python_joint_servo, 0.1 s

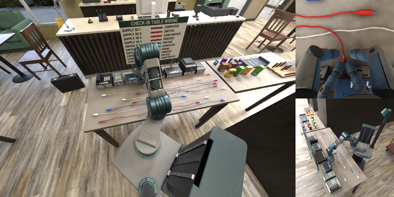R joints 74 -37 37 91 -1 55 -40, 442 -414 47, -4 4 -100, 100 5 -4, 22, tips 0 -29 158, 29 0 158, 0 12 157, -12 0 157. Torso joints 578. Base. Head -54 54. Camera -17 104 720, 35 -48 -81, -81 -59 0
arm.servo_j([1.296, -0.646, 0.653, 1.580, -0.009, 0.960, -0.692])
arm.gripper.move(0.022)
arm.move_thumb(0.000, -0.029, 0.158)
arm.move_index(0.029, 0.000, 0.158)
arm.move_middle(0.000, 0.012, 0.157)
arm.move_ring(-0.012, 0.000, 0.157)
torso.move(0.578)
base.move(0.000, 0.000, 0.000)
head.move(-0.942, 0.941)

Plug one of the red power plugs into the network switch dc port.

arm.servo_j([1.298, -0.648, 0.650, 1.585, -0.009, 0.958, -0.691])
arm.gripper.move(0.029)
arm.move_thumb(0.000, -0.025, 0.158)
arm.move_index(0.026, 0.000, 0.158)
arm.move_middle(0.000, 0.025, 0.157)
arm.move_ring(-0.025, 0.000, 0.157)
